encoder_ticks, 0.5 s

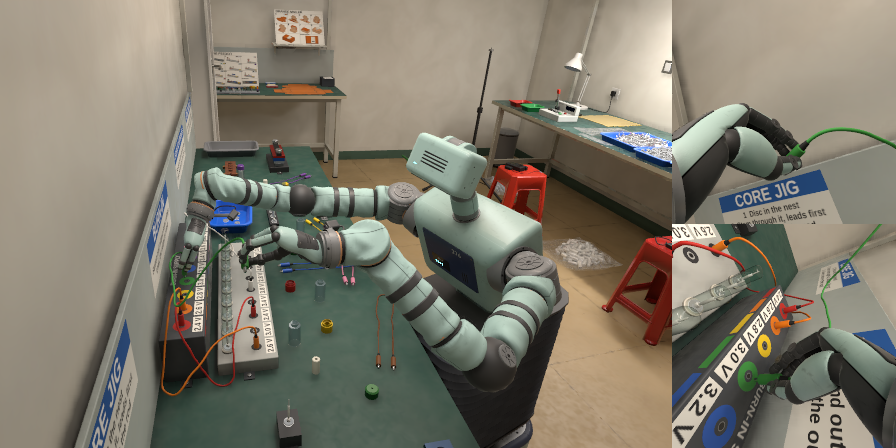R joints 101 51 -36 50 107 -85 -32, 793 -245 159, 39 -13 -91, 42 91 5, 5, tips 13 30 105, 20 47 105, 5 47 106. L joints 98 49 -30 91 40 -63 83, 762 110 360, 76 -41 -51, -61 -16 -78, 6, tips 13 -30 105, 20 -49 106, 6 -49 105. Torso joints 71. Base. Camera 981 717 747, -48 -76 -45, -86 51 5
3199,2630,1641,2616,3271,1080,1682,5,13,30,105,20,47,105,5,47,106,3159,2609,1711,3084,2505,1326,2988,6,13,-30,105,20,-49,106,6,-49,105,71,0,0,2048

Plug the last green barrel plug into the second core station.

3199,2629,1640,2619,3269,1081,1685,0,14,39,102,19,42,103,5,42,104,3159,2609,1710,3082,2505,1328,2986,0,15,-47,98,18,-40,103,5,-43,102,71,0,0,2048
